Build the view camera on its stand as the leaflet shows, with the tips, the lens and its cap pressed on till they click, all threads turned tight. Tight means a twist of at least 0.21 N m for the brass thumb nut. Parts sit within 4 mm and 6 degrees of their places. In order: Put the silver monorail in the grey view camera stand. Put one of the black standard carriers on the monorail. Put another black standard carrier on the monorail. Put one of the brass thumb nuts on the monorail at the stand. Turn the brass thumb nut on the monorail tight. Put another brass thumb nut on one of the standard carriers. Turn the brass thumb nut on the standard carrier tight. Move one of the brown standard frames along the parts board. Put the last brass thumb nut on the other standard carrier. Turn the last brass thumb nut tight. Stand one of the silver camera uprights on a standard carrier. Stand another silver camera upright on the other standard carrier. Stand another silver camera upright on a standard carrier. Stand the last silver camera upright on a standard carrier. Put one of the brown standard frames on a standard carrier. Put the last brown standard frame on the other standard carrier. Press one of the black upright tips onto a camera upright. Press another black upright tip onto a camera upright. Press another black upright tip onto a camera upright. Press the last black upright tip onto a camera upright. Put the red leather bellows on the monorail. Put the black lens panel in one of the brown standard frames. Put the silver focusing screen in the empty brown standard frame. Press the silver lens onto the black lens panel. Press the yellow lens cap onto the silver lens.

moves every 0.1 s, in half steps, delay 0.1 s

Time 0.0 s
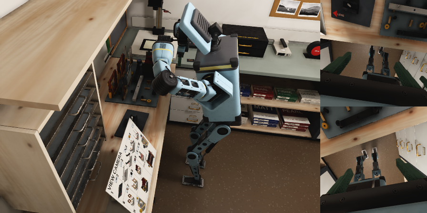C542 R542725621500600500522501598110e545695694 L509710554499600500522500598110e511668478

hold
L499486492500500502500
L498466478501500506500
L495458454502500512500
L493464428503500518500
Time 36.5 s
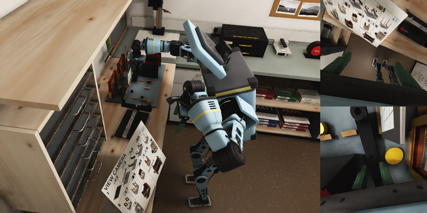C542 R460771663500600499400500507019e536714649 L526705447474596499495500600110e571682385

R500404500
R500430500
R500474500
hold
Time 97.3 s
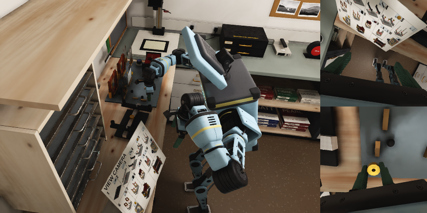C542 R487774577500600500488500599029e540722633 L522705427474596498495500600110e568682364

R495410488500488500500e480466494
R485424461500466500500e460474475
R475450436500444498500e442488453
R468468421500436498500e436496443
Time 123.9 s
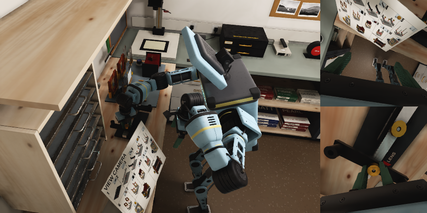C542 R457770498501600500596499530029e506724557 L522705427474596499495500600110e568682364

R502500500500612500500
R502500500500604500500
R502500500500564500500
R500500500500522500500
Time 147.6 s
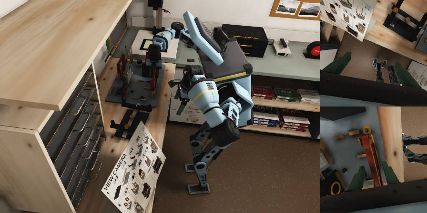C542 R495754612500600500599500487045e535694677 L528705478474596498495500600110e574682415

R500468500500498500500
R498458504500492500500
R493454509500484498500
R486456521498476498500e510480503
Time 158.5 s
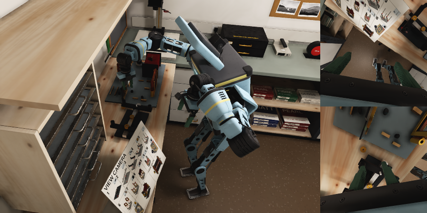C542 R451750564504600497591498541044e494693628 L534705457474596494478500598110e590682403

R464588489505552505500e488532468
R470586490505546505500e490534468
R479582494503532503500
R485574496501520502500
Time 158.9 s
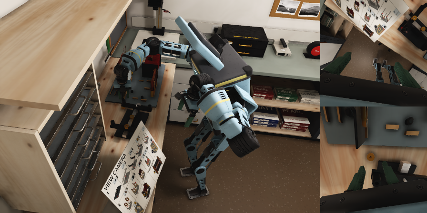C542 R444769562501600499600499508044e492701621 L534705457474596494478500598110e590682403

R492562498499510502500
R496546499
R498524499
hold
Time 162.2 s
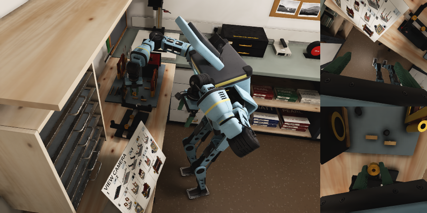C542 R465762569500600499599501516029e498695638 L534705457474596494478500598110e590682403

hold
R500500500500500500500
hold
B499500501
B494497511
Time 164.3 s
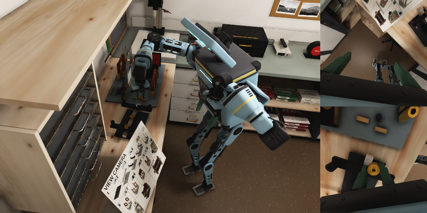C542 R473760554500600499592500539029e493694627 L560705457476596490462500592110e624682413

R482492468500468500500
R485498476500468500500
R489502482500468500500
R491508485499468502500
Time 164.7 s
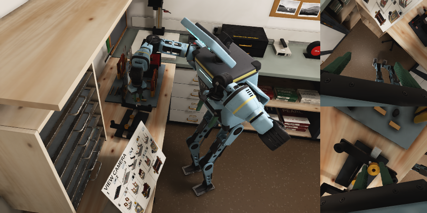C542 R469758548500600499582500558029e492695622 L560705457476596490462500592110e624682413

R493514490501472503500
R498510495500484500500
R501504498500494500500
R500500500
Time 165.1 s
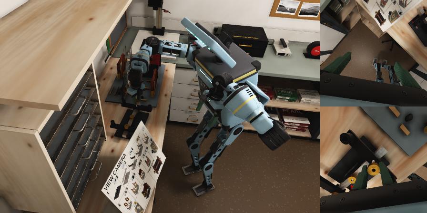C542 R468761546500600499569501573029e491697619 L560705457476596490462500592110e624682413

hold
R500502500
R499512502
R497522501e499506497
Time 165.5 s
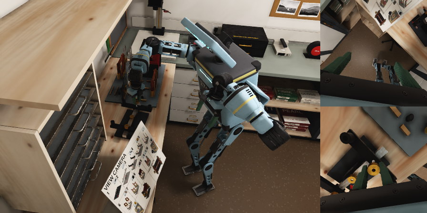C542 R468762546499600500569501573029e491697619 L560705457476596490462500592110e624682413

R497524501e499506497
R500520500e499506497
R500518500
R500514500
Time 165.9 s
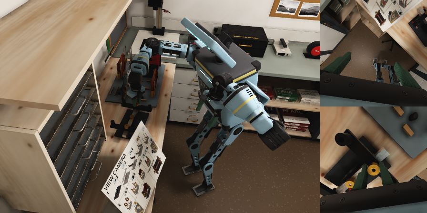C542 R468766546499600500569501573029e491698619 L560705457476596490462500592110e624682413

R500508500
hold
hold
R503502499500544500500
R503502499500588500500e500496496
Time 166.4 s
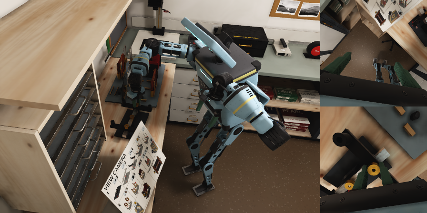C542 R468767546499600500569501573029e491699618 L560705457476596490462500592110e624682413

R503502499500602500500
R501502498500596500500
R501502498500560500500
R501502498500522500500
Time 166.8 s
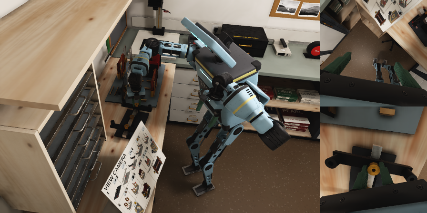C542 R468767546500600500600500507029e491699618 L560705457476596490462500592110e624682413

hold
hold
R501502498500498500510
hold
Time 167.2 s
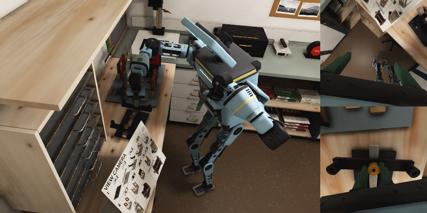C542 R468767546500600500600500502029e491699618 L560705457476596490462500592110e624682413

hold
hold
R500500500500492500500
R500500500500454500500e501494498
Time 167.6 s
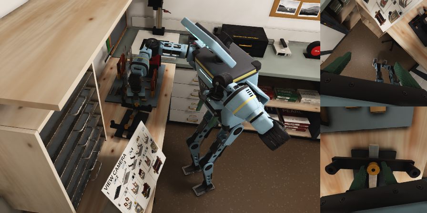C542 R468768546500600500600500504039e491699618 L560705457476596490462500592110e624682413

R500500500500412500500
R500498500500392500500
R501502503501388498500e499504502
R499500502500388500500
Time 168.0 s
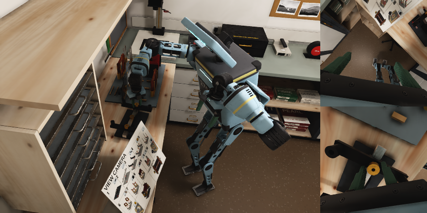C542 R468768546500600500584500555039e491699618 L560705457476596490462500592110e624682413

R498500499500388500500
R500500500500388500500e500502500
R500500500500388500500
R500498500500388500500
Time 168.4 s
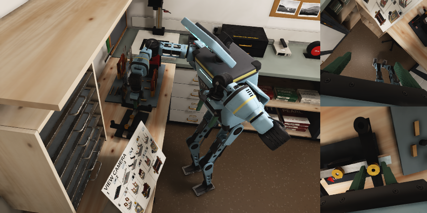C542 R468768546499600500503500600039e491700619 L560705457476596490462500592110e624682413

R500500500500388500500e499504502
R500500500500390500500
R500500500500390500500
R500500500500388500500e500502500
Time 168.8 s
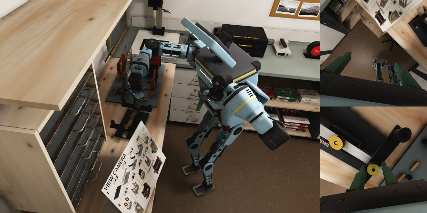C542 R468768546499600499428500569039e491701619 L560705457476596490462500592110e624682413

R500502500500388500500
R501500498500386500500
R500500500500388500500e500500500
R500500500500388500500
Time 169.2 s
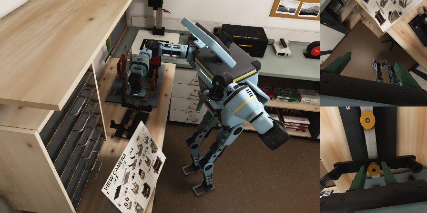C542 R468768546500600499400500491039e491702619 L560705457476596490462500592110e624682413

R500500500500388500500
R500500500500390500500e500502500
R500500500500390500500
R500500500500388500500
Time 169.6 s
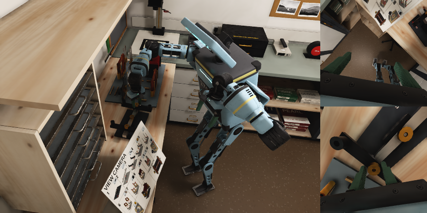C542 R468768546501600499440500420039e491702619 L560705457476596490462500592110e624682413

R500502500500388500500e501500498
R500500500499388502500
R500498500499388502500
R500502500500388500500e498502499
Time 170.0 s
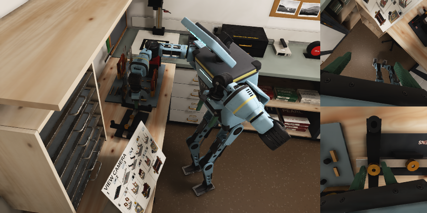C542 R468768546500600500520499402039e491703619 L560705457476596490462500592110e624682413

R500500500500394500500
R500500500500434500500
R500498500500478500500
hold
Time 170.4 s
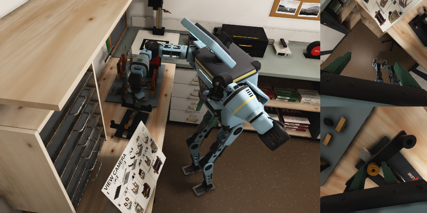C542 R468768546500600500573500431039e491703619 L560705457476596490462500592110e624682413

hold
R500500500500500500493
hold
R500500500500500500493
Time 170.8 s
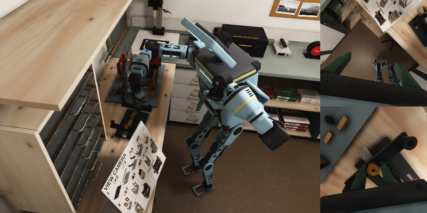C542 R468768546501600500573500432032e491703619 L560705457476596490462500592110e624682413

R500500500500502500493
hold
R500500500500500500500
R500500500500508500493
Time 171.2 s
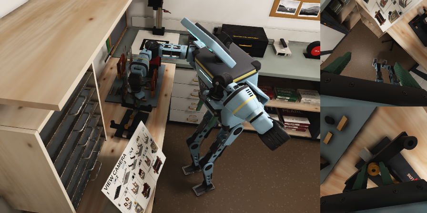C542 R468768546500600500572500431029e491703619 L560705457476596490462500592110e624682413

R500502500500546500504
R500502500499588502500e500494500
R500502500499608502500
R500502500500612500500
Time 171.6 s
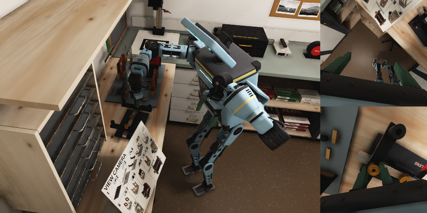C542 R468768546500600500525500403029e491703619 L560705457476596490462500592110e624682413

R500502500500612500500e501498498
R500502500500612500500
R500502500500612500500e500496500
R500502500500612500500
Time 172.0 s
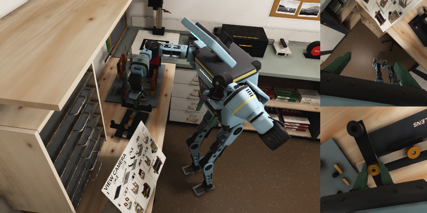C542 R468768546500600500445500417029e491702619 L560705457476596490462500592110e624682413

R500502500500612500500e500496500
R499502502500612500500
R499502502500612500500
R499502502500612500500e500496500
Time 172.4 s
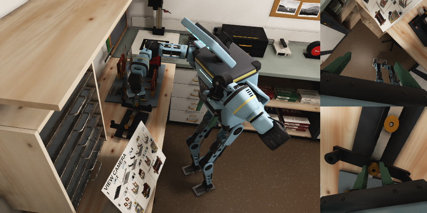C542 R468768546500600500401500486029e491702619 L560705457476596490462500592110e624682413

R501502503500612500500
R502502501500612500500
R502502501500612500500e500496500
R502502501500612500500
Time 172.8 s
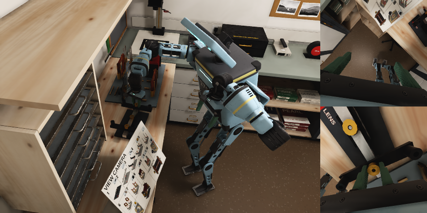C542 R468768546500600499418500557029e491702619 L560705457476596490462500592110e624682413

R502502501500612500500
R502502501500612500500e501494498
R502502501501612498500
R502502501501612498500
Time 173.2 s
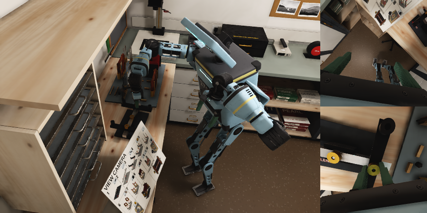C542 R468768546500600500488500599029e491701619 L560705457476596490462500592110e624682413

R502502501500612500500e500496500
R502502501500612500500
R503502499500612500500
R503502499500612500500e500494500
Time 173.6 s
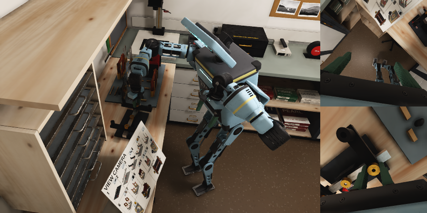C542 R468768546500600500574500567029e491700618 L560705457476596490462500592110e624682413

R503502499500612500500
R503502499500602500500
R501502498500564500500
R501502498500524500500
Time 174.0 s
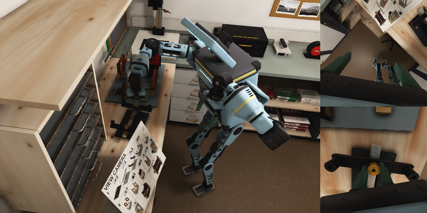C542 R468768546500600500600500505029e491699618 L560705457476596490462500592110e624682413

hold
hold
R501502498500498500510
hold
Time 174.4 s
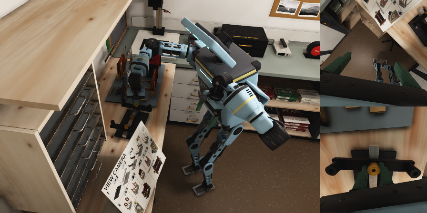C542 R468768546500600500600500502030e491699618 L560705457476596490462500592110e624682413

R500500500
hold
R499498502500492500500e502492501
R500500500500454500500e501492498
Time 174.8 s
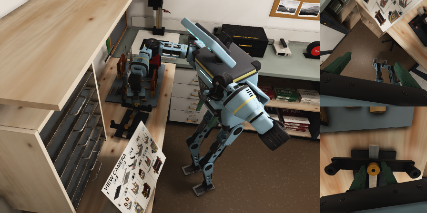C542 R468768546500600500600500504039e491699618 L560705457476596490462500592110e624682413

R501500498500412500500
R500502500500392500500
R500498500498388499500
R500500500500388500500e500502500
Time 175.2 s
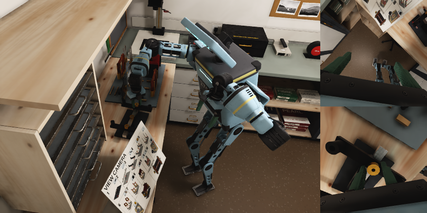C542 R468768546500600499570500571039e491700619 L560705457476596490462500592110e624682413

R500502500500388500500
R500500500500388500500
R499500502500388500500e500502500
R500500500500388500500
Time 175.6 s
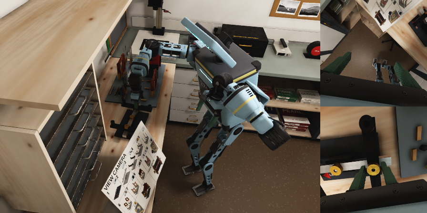C542 R468768546500600500493500600039e491701619 L560705457476596490462500592110e624682413

R501500498500388500500
R500502500500390500500e499502497
R498500499500390500500
R500498500500388500500
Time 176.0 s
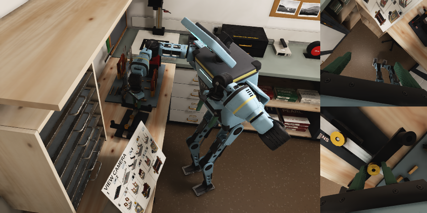C542 R468768546500600499428500569039e491701619 L560705457476596490462500592110e624682413

R502500501500388500500e500502500
R500500500500388500500
R500500500500388500500
R500502500500388500500e498500499
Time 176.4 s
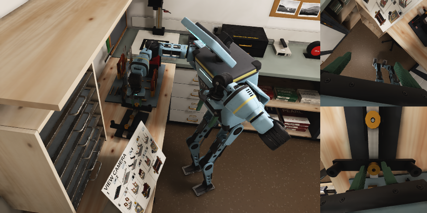C542 R468768546500600499400500492039e491702619 L560705457476596490462500592110e624682413

R500502500500388500500
R500500500500388500500
R500498500499388502500e501500503
R500500500499388502500
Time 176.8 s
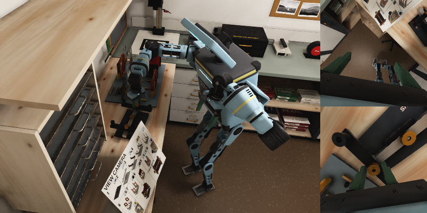C542 R468768546500600500449500414039e491703619 L560705457476596490462500592110e624682413

R500500500500388500500
R500502500500390500500e500500500
R498500499500388500500
R500498500500388500500
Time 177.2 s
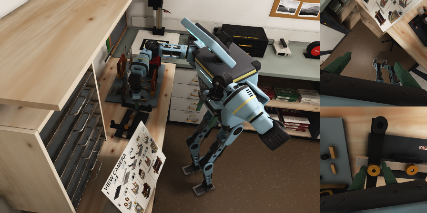C542 R468768546500600499531500405039e491703619 L560705457476596490462500592110e624682413

R500500500500396500500e500502500
R500500500500436500500
R500500500500476500500
hold
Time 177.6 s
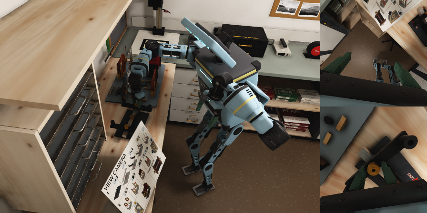C542 R468768546500600500573500431039e491703619 L560705457476596490462500592110e624682413

hold
R500500500500502500493
hold
hold
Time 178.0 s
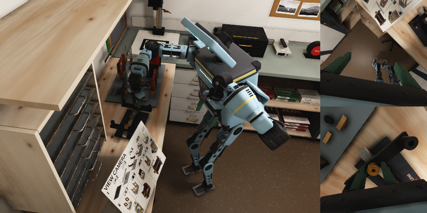C542 R468768546500600500573500431032e491703619 L560705457476596490462500592110e624682413

R500500500500500500493
hold
hold
R500500500500508500500
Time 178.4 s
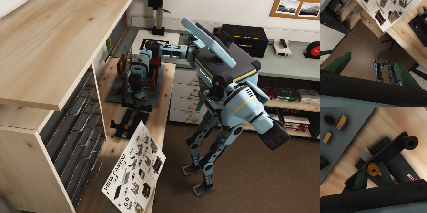C542 R468768546500600500573500431029e491703619 L560705457476596490462500592110e624682413

R500500500500546500493
R500500500500588500504e500496500
R500500500500608500500
R500500500500612500500
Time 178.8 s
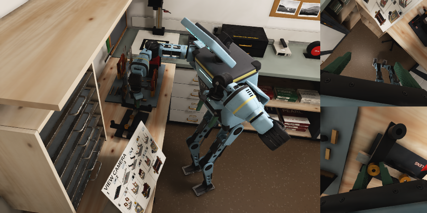C542 R468768546500600500536499407029e491703619 L560705457476596490462500592110e624682413

R500500500500612500500e501496498
R500500500500612500500
R500500500500612500500
R500500500500612500500e498496499
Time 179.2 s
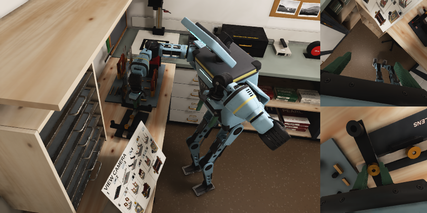C542 R468768546500600499444500417029e491703619 L560705457476596490462500592110e624682413

R500500500500612500500
R500500500500612500500
R500500500500612500500e501494498
R502500501500612500500
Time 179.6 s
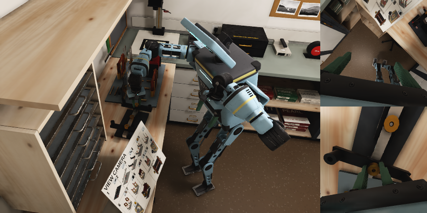C542 R468768546500600499401500486029e491702619 L560705457476596490462500592110e624682413

R502500501500612500500
R502500501500612500500e501496498
R502500501500612500500
R502500501500610500500
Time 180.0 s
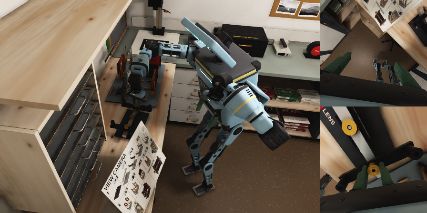C542 R468768546500600500424500565029e491701619 L560705457476596490462500592110e624682413

R502500501500612500500e499494497
R502500501500612500500
R502500501500610500500
R502500501500610500500e500496500
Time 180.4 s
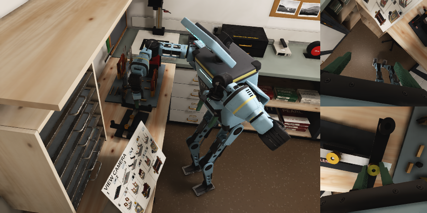C542 R468768546500600500498500600029e491701619 L560705457476596490462500592110e624682413

R502500501500614500500
R502500501498614499500e500494500
R502500501498612499500
R502500501500612500500
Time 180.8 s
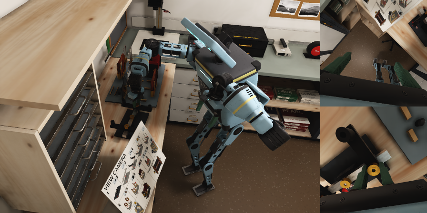C542 R468768546500600499574500567029e491700618 L560705457476596490462500592110e624682413

R502500501500610500500e501494498
R503500499500604500500
R501500498500566500500
R500500500500522500500
